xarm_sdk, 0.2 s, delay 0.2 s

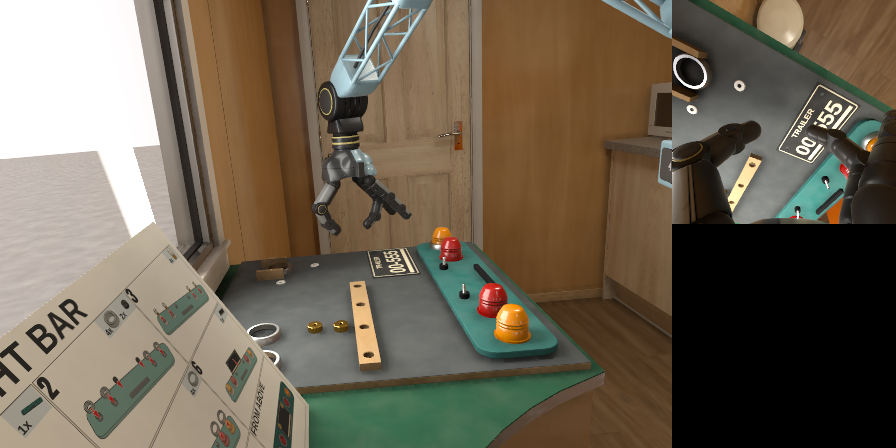R 763 -147 99, 0 0 -100, -79 -61 0, 57, tips 0 -42 165, 30 124 157, 0 39 167, -30 125 157. Base. Camera 550 847 381, 24 -94 -26, -97 -22 -9
arm.set_servo_cartesian([763.3, -147.2, 99.3, -179.8, 0.0, -52.1])
arm.set_gripper_position(318)
arm.move_thumb(0.0, -41.5, 165.4)
arm.move_index(30.3, 124.5, 157.2)
arm.move_middle(0.0, 38.8, 167.3)
arm.move_ring(-30.3, 125.0, 156.6)
base.move(0.0, 0.0, 0.0)

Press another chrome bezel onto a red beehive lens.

arm.set_servo_cartesian([858.5, -114.2, 96.5, -179.3, 0.2, -63.7])
arm.set_gripper_position(321)
arm.move_thumb(0.0, -42.0, 165.5)
arm.move_middle(0.0, 39.1, 167.4)
arm.move_ring(-30.3, 124.8, 156.8)
base.move(0.1, 0.0, 0.0)
